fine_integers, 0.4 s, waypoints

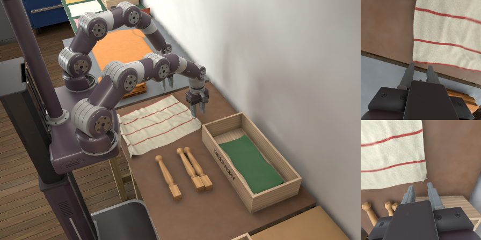R 530 53 893, -1 -1 -100, 98 17 -1, 36. L 473 321 886, -1 0 -100, -99 -17 1, 35. Base. Camera 67 -1070 1923, 24 71 -66, 93 -37 -6
52962,5289,89277,20194,24053,-140,3553,47272,32148,88637,23940,-20232,-28,3452,0,0,0

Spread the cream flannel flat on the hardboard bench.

53442,5960,89077,20159,24051,45,3553,47977,32300,88637,24013,-20231,57,3452,-28,2,-1
